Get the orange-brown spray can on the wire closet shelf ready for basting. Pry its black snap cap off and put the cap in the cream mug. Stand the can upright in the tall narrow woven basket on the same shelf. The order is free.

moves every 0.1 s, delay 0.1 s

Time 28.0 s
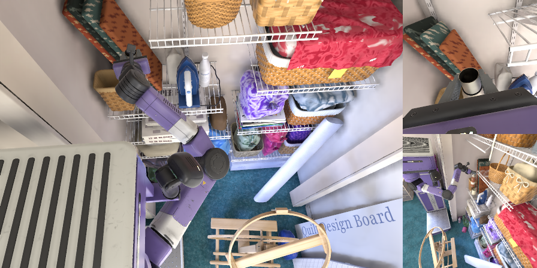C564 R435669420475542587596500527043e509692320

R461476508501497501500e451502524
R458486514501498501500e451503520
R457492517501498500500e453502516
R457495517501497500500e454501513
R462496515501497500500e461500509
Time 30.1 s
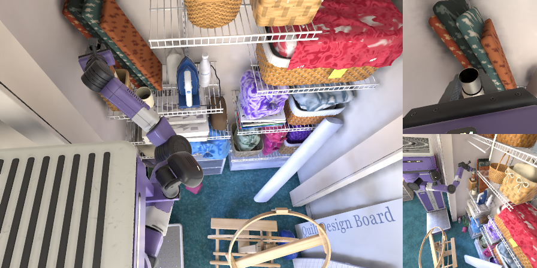C564 R398681433465541584592500538043e479699332

R500546498499498499500
R499543498500498499500
R499536498500498500500e501526492
R500529499
R500521499
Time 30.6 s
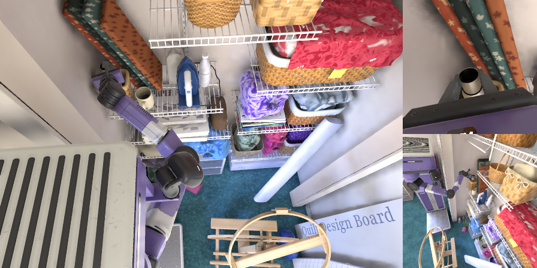C564 R398707433462541583591500542043e485713327

R500516499
R500512498
R500510498
R499505498
hold
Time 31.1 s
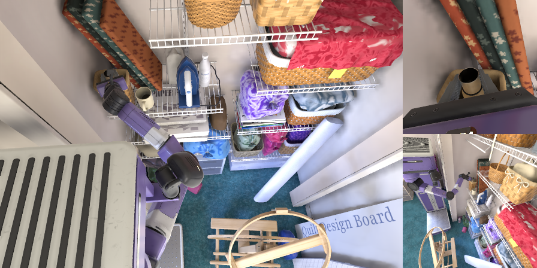C564 R398717433462542583591500542043e485719325

hold
R500498499500499500529
hold
hold
hold
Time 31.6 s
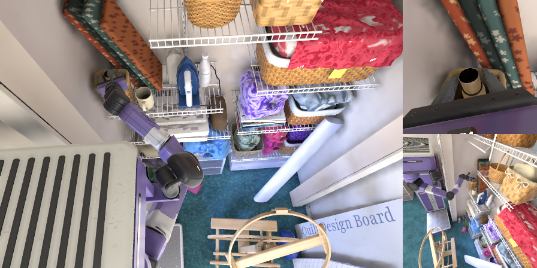C564 R398718433461542582591500543071e485719325

hold
hold
R501497495
R504493489
R507488483
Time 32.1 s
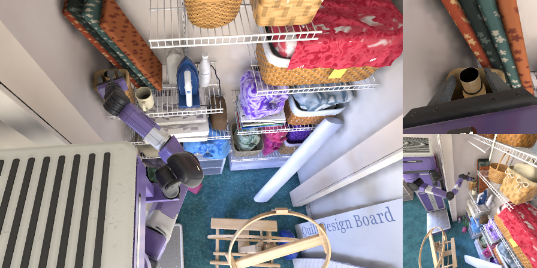C564 R399717432461542582590500543072e486719324

R510484477e513502494
R514481472500500500518e516503492
R518478470e520500491
R519478471e520497492
R517480475
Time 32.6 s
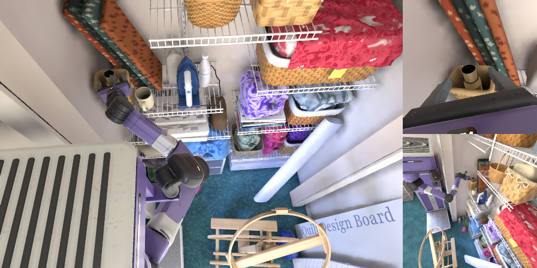C564 R406707418461541582591500542090e494719321

R513484481
R510488487
R506492491
hold
hold
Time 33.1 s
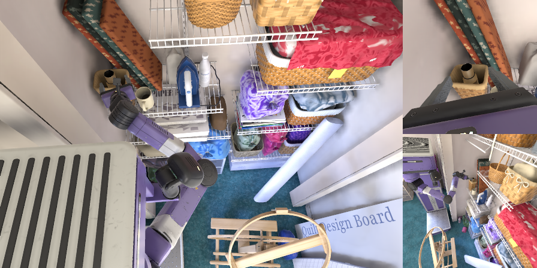C564 R412701411461542582591500542090e501718318

hold
hold
hold
R500498499
hold
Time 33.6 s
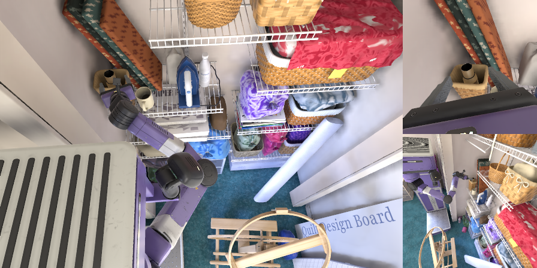C564 R412701411461542582591500542090e501717318

hold
hold
hold
hold
hold
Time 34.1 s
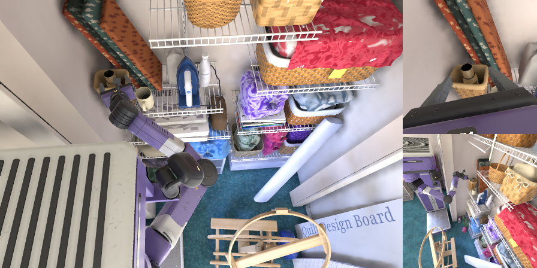C564 R413701411461542582591500542090e501717318

done
